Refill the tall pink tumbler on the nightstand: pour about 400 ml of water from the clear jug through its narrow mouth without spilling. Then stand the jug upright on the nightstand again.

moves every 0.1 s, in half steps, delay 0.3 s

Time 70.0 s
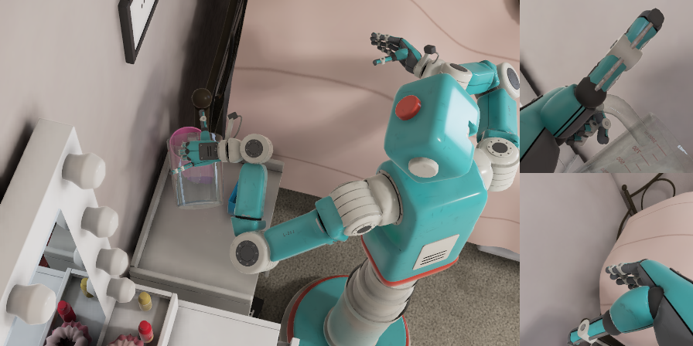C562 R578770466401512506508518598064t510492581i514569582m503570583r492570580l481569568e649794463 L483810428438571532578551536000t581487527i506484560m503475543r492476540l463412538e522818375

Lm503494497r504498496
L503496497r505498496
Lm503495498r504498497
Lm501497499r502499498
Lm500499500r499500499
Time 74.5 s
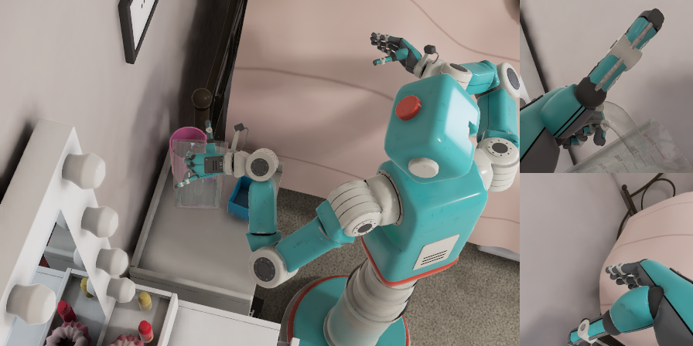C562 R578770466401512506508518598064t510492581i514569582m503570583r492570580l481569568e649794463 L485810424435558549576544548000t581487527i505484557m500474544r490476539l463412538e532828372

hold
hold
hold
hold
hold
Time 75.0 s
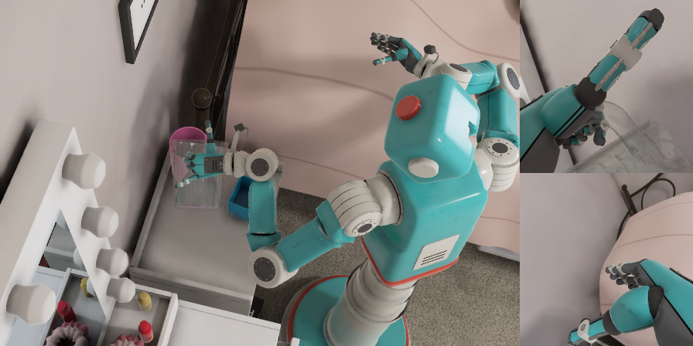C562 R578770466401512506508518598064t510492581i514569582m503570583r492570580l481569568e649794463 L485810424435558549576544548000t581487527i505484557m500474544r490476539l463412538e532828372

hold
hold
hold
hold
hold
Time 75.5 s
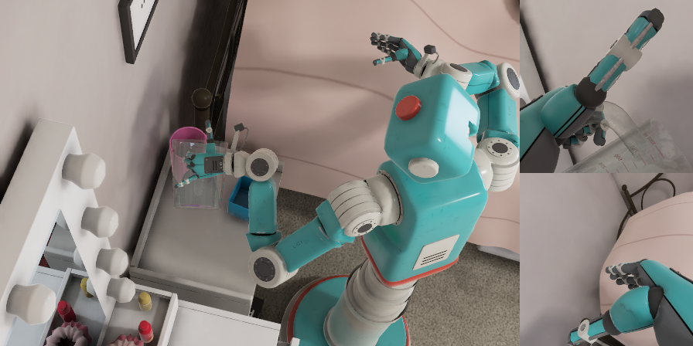C562 R578770466401512506508518598064t510492581i514569582m503570583r492570580l481569568e649794463 L485810424435558549576544548000t581487527i505484557m500474544r490476539l463412538e532828372

hold
hold
hold
hold
hold
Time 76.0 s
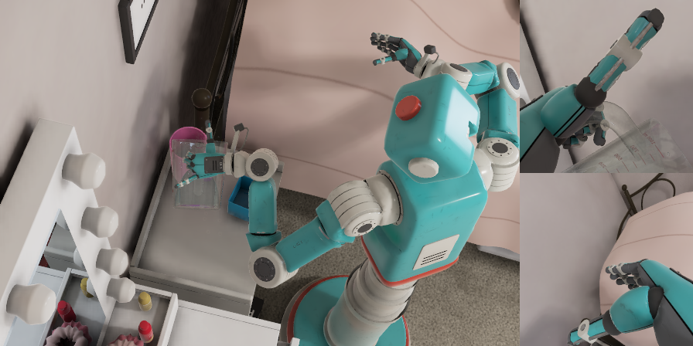C562 R578770466401512506508518598064t510492581i514569582m503570583r492570580l481569568e649794463 L485810424435558549576544548000t581487527i505484557m500474544r490476539l463412538e532828372

hold
hold
hold
hold
hold
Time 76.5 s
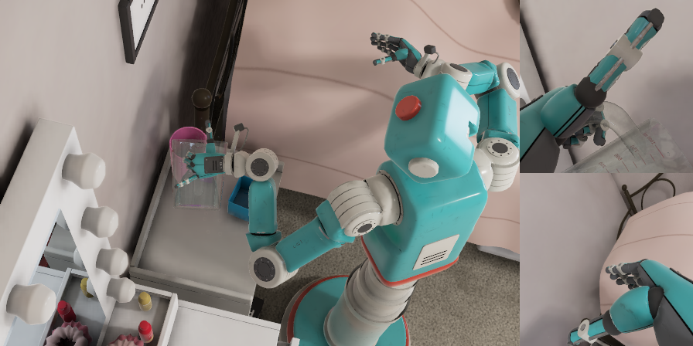C562 R578770466401512506508518598064t510492581i514569582m503570583r492570580l481569568e649794463 L485810424435558549576544548000t581487527i505484557m500474544r490476539l463412538e532828372

hold
hold
hold
hold
hold
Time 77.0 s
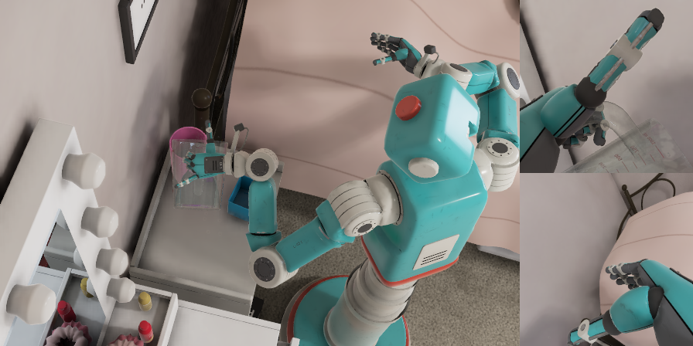C562 R578770466401512506508518598064t510492581i514569582m503570583r492570580l481569568e649794463 L485810424435558549576544548000t581487527i505484557m500474544r490476539l463412538e532828372

hold
hold
hold
hold
hold
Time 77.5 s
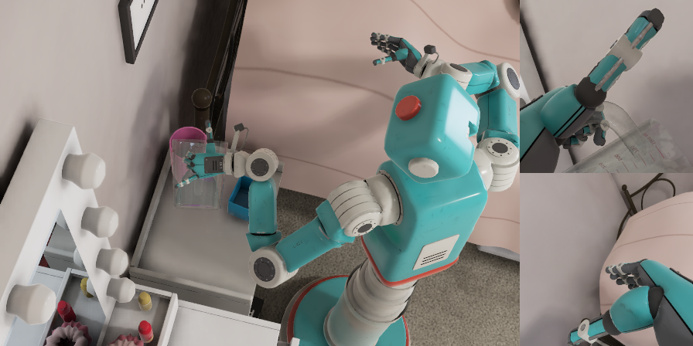C562 R578770466401512506508518598064t510492581i514569582m503570583r492570580l481569568e649794463 L485810424435558549576544548000t581487527i505484557m500474544r490476539l463412538e532828372

hold
hold
hold
hold
hold
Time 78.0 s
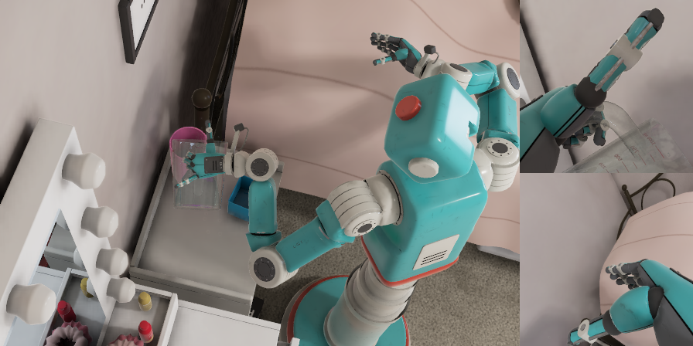C562 R578770466401512506508518598064t510492581i514569582m503570583r492570580l481569568e649794463 L485810424435558549576544548000t581487527i505484557m500474544r490476539l463412538e532828372

hold
hold
hold
hold
hold
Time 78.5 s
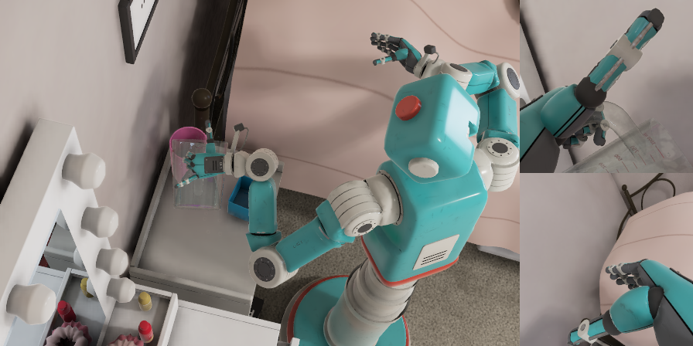C562 R578770466401512506508518598064t510492581i514569582m503570583r492570580l481569568e649794463 L485810424435558549576544548000t581487527i505484557m500474544r490476539l463412538e532828372

hold
hold
hold
hold
hold
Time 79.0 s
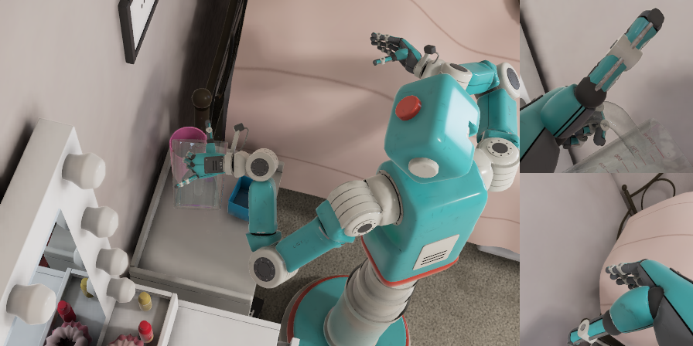C562 R578770466401512506508518598064t510492581i514569582m503570583r492570580l481569568e649794463 L485810424435558549576544548000t581487527i505484557m500474544r490476539l463412538e532828372

hold
hold
hold
hold
hold
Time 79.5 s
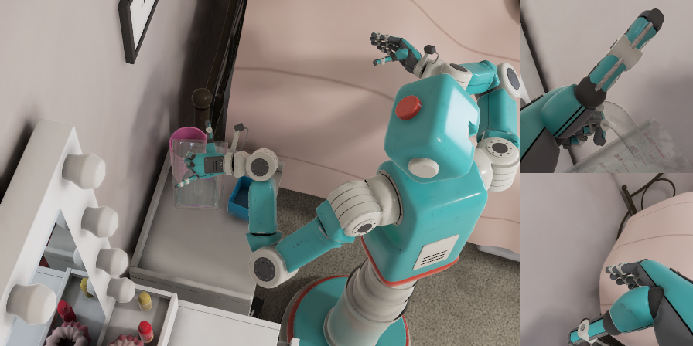C562 R578770466401512506508518598064t510492581i514569582m503570583r492570580l481569568e649794463 L485810424435558549576544548000t581487527i505484557m500474544r490476539l463412538e532828372

hold
hold
hold
hold
hold
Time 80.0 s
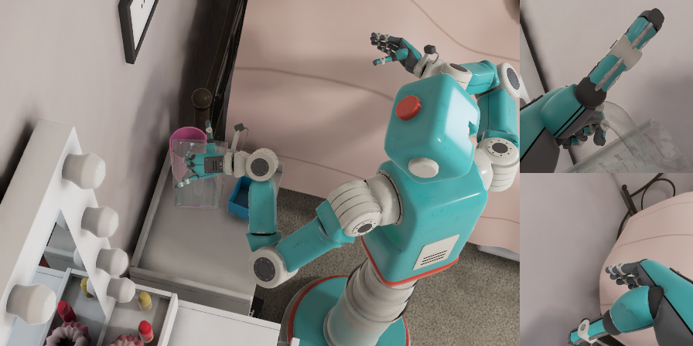C562 R578770466401512506508518598064t510492581i514569582m503570583r492570580l481569568e649794463 L485810424435558549576544548000t581487527i505484557m500474544r490476539l463412538e532828372

hold
hold
hold
hold
hold
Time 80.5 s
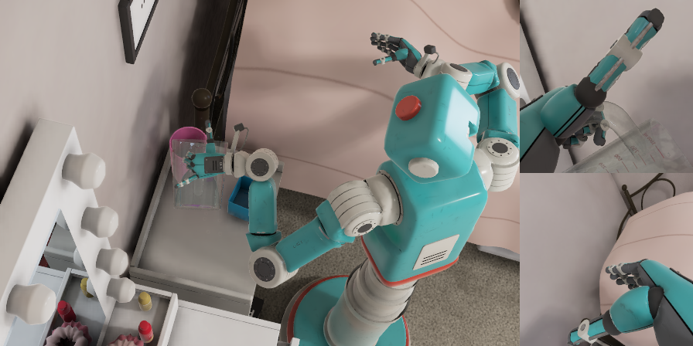C562 R578770466401512506508518598064t510492581i514569582m503570583r492570580l481569568e649794463 L485810424435558549576544548000t581487527i505484557m500474544r490476539l463412538e532828372

hold
hold
hold
hold
hold
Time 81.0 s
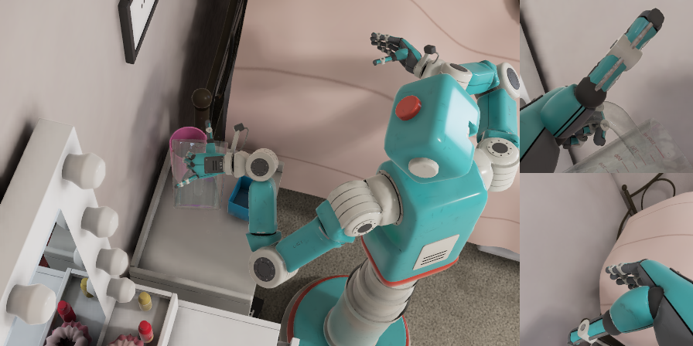C562 R578770466401512506508518598064t510492581i514569582m503570583r492570580l481569568e649794463 L485810424435558549576544548000t581487527i505484557m500474544r490476539l463412538e532828372

hold
hold
hold
hold
hold
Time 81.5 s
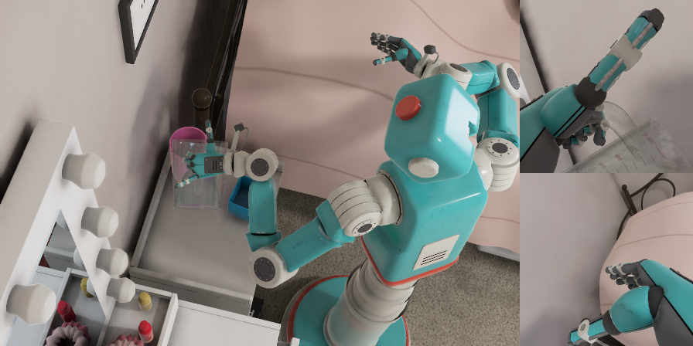C562 R578770466401512506508518598064t510492581i514569582m503570583r492570580l481569568e649794463 L485810424435558549576544548000t581487527i505484557m500474544r490476539l463412538e532828372

hold
hold
hold
hold
hold
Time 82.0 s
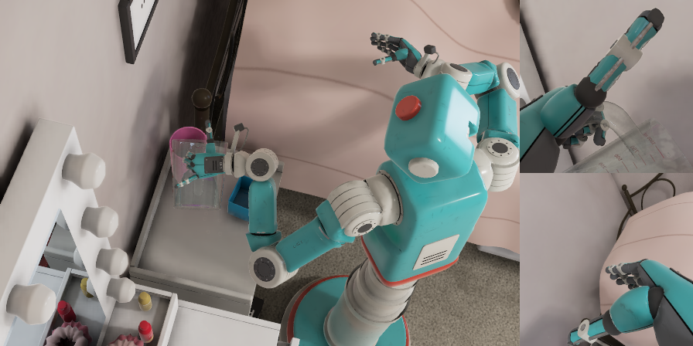C562 R578770466401512506508518598064t510492581i514569582m503570583r492570580l481569568e649794463 L485810424435558549576544548000t581487527i505484557m500474544r490476539l463412538e532828372

hold
hold
hold
L502496493
L502494487
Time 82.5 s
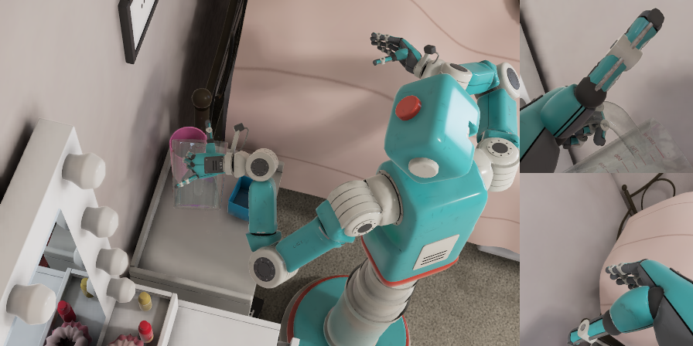C562 R578770466401512506508518598064t510492581i514569582m503570583r492570580l481569568e649794463 L485810424435558549576544548000t581487527i505484557m500474544r490476539l463412538e532828372

L503494476502500499500
L505496467506500500500
L506504456510500499500
L506510450514502498500
L507516448518502499500e548506452
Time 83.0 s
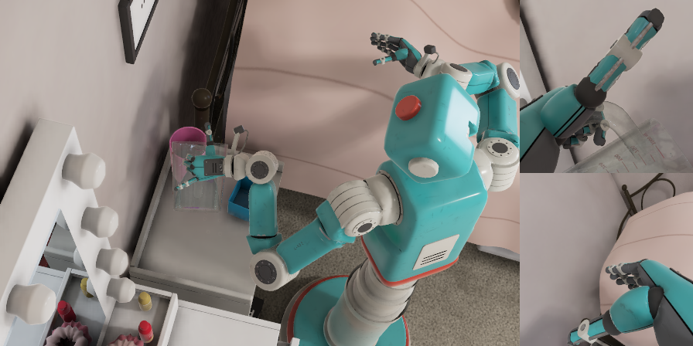C562 R578770466401512506508518598064t510492581i514569582m503570583r492570580l481569568e649794463 L485809421435558550576544548000t581487527i505484557m500474544r490476539l463412538e534828369

L508522450521500500500e542488437
L509528453523500499500e547486442
L508534458525500499500e557498460
L507538462527500498500
L507540467527502498500
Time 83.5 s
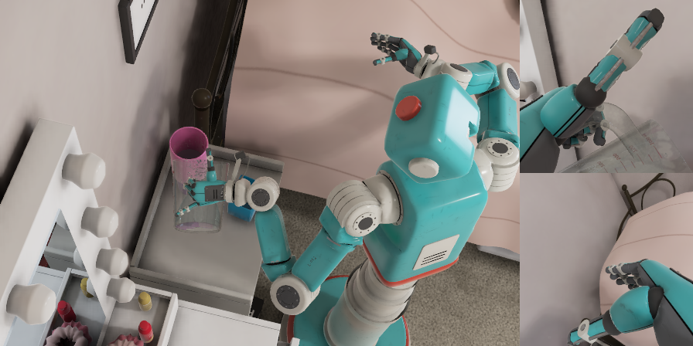C562 R578770466401512506508518598064t510492581i514569582m503570583r492570580l481569568e649794463 L486814409436550559577536553000t581487527i505484557m500474544r490476539l463412538e546828355

L508544470527502498500m504499497r505499500e555504489
L508546472527502498500m505499495e548500492
L508548477527502498500m505497494r505498500e541502498
L506548479527502498500m505496494r504497499e535506506
L506552484527502498500m503496495e532512515
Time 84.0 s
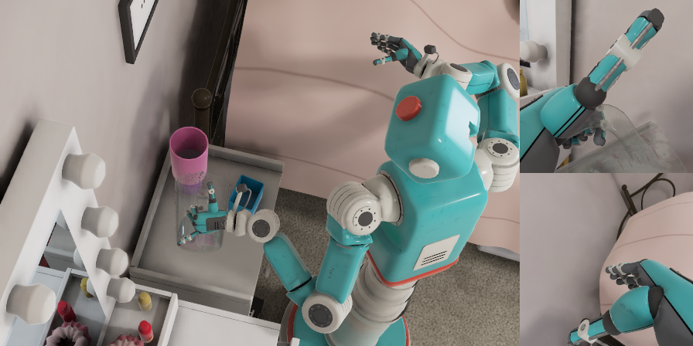C562 R578770466401512506508518598064t510492581i514569582m503570583r492570580l481569568e649794463 L488824401437536569578521559000t581487527i505484557m502474544r492476539l463412538e562829350

L504554486527504498500m502497497r500498498e531516526
L503556489527504498500e528522537
L503558491527504498500e526526551
L502560493525504499500e523532568
L501560496524504497500e516532579
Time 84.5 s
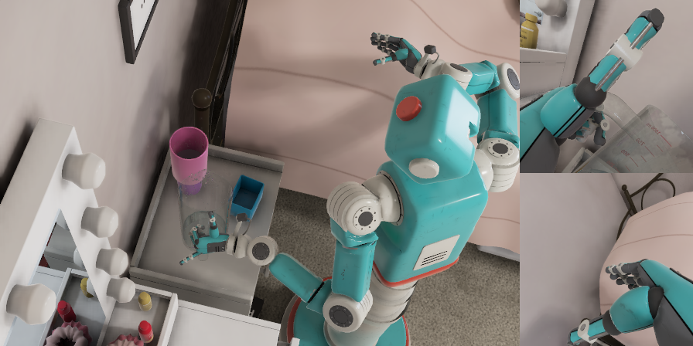C562 R578770466401512506508518598064t510492581i514569582m503570583r492570580l481569568e649794463 L489838396440519577579506560000t581487527i505484557m506472540r496473539l463412538e571832356

L500560500524504497500e501526573
L501560502522506496500e488516558
L498554501519504501500e479510540
L497552503516504499500e471508528
L497546503514504498500e470506518
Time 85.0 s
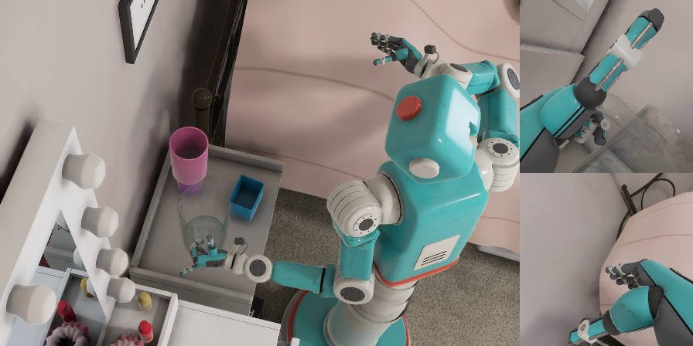C562 R578770466401512506508518598064t510492581i514569582m503570583r492570580l481569568e649794463 L489854396443503582582491557000t581487527i505484557m506472541r496473539l463412538e574839373

L497542503512504498500e468504512
L496534501508502500500e469504509
L496528501506500498500
L496524501
L496522501504502499500
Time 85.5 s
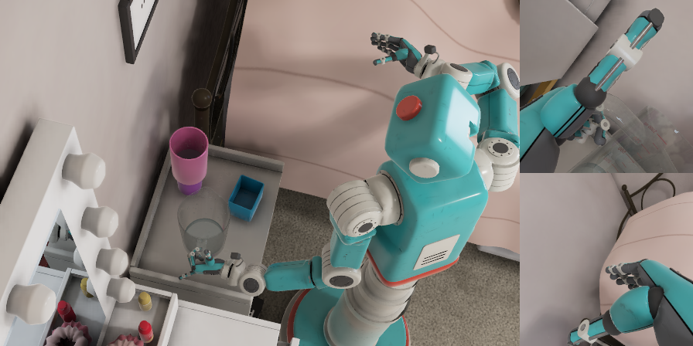C562 R578770466401512506508518598064t510492581i514569582m503570583r492570580l481569568e649794463 L488866397446493584583484553000t581487527i505484557m506472541r496473539l463412538e566840378

L496520501
L498518501
L498514501502500499500
L499508498e483498513
Le489500512
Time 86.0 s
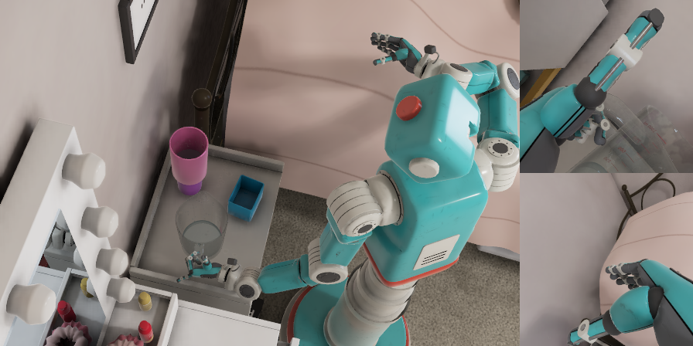C562 R578770466401512506508518598064t510492581i514569582m503570583r492570580l481569568e649794463 L486873397446491584584482552000t581487527i505484557m506472541r496473539l463412538e560840380

L502500499
hold
L502498499502500499500
hold
Li507494511m500503507r500502508l511506517
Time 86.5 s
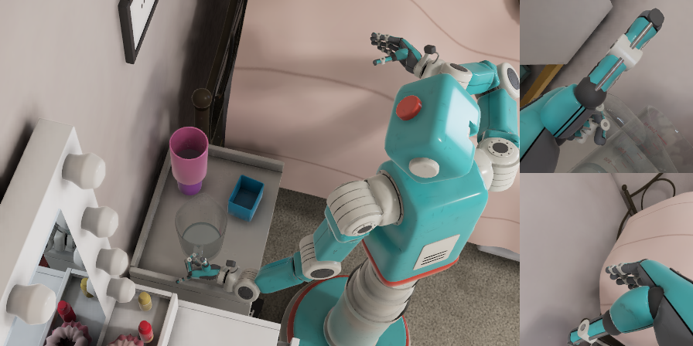C562 R578770466401512506508518598064t510492581i514569582m503570583r492570580l481569568e649794463 L486875397446491584584482552000t581487527i505484557m507472541r496473539l463412538e557840382

Li508489515m499500510r499499512
Li507487515m499498513r498498512l509508516
L500500500500500500500i504483512m498495513r497495513
Li502480510m497493513r497493513
Li500479507m497490512r498490512
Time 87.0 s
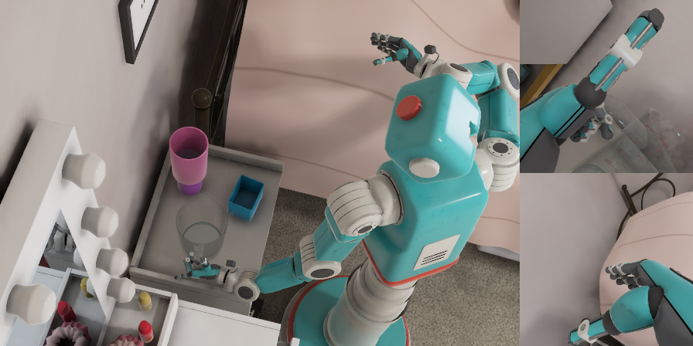C562 R578770466401512506508518598064t510492581i514569582m503570583r492570580l481569568e649794463 L486874397446490584584482552002t581487527i511477569m506473548r495474548l472417554e557840382

L501498498i500477504m498488512r499487511
Li500477500m500485510r499485509l500499499
Li501477497m500483508r500483507
Li502477493m500481506r499481505
Li502478490m500480503r499481502
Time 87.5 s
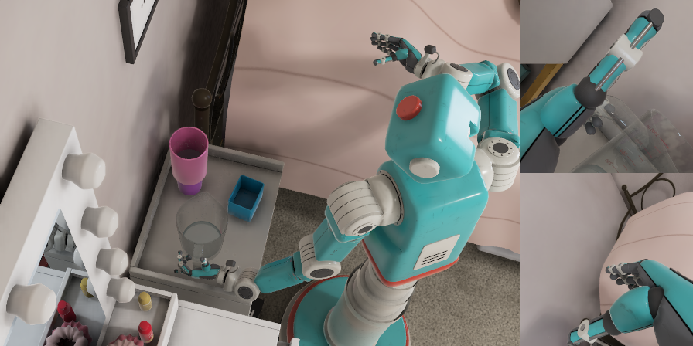C562 R578770466401512506508518598064t510492581i514569582m503570583r492570580l481569568e649794463 L486874397446490584584482552024t581487527i514446582m502460569r492461567l474422560e557840382

Li502482489m500481501r499484501
Li501489492m500485500r500488500
Lm500489500r500491501
Lm500492500r500492500
L500500500m500493500r499493500
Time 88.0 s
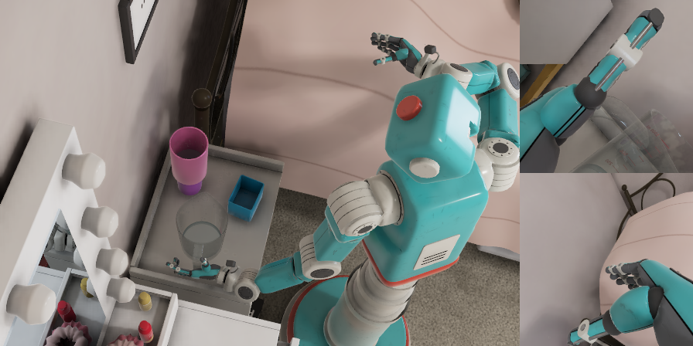C562 R578770466401512506508518598064t510492581i514569582m503570583r492570580l481569568e649794463 L486874397446490584584482552056t581487527i517412571m503431576r490433573l474421559e557840382

Lm500493500r499493499
Lm500493500r499493499
Lm500493499r500493498
Lm500493498r500493498
Lm500493498r500494497
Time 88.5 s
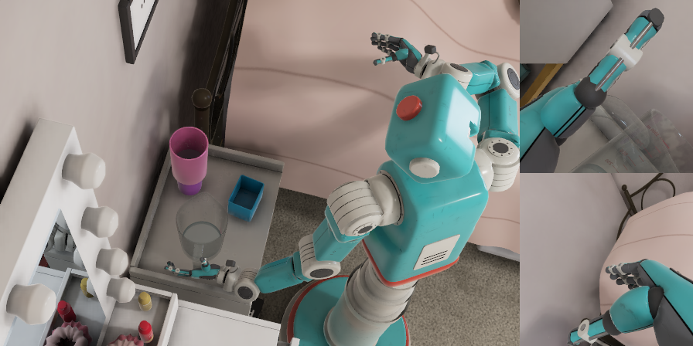C562 R578770466401512506508518598064t510492581i514569582m503570583r492570580l481569568e649794463 L486875398446490584584482552063t581487527i517409568m502417576r490420573l474421559e557840382

Lm500493497r499494496
Lm500494497
L501498498
L503496495
L503494491r500499500
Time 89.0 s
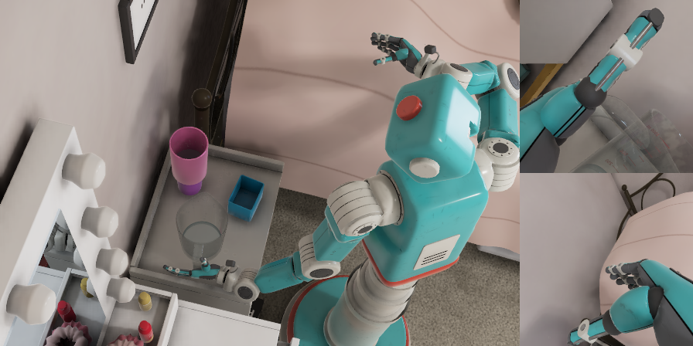C562 R578770466401512506508518598064t510492581i514569582m503570583r492570580l481569568e649794463 L486875398446490584584482552063t581487527i517409568m502405573r489410569l474421559e557840382

L505484488
L506472486
L507458488
L505446490e543498468
L506436492e543494456
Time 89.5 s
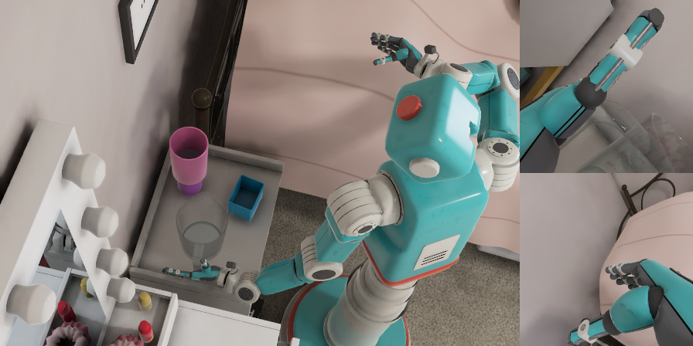C562 R578770466401512506508518598064t510492581i514569582m503570583r492570580l481569568e649794463 L487872396446490584584482552063t581487527i517409568m502403572r489408568l474421559e561840380

L508432493e535490450
L506434494e526488455
L505442496e518488461
L503450497e512488471
L503458497e508490479
